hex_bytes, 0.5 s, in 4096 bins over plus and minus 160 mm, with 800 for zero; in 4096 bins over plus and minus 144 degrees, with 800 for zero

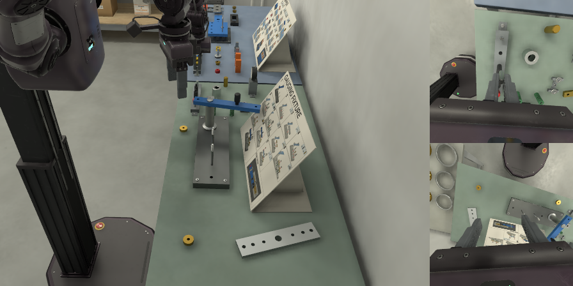R -78 453 762, -1 100 1, -35 -1 94, 72. L -55 744 1398, 1 100 0, 100 -1 -2, 8. Base. Camera 1754, 2 64 77, 100 -3 0

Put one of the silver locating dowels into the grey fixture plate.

85360D9C58037FF75658762683E614800800800FFC800800800
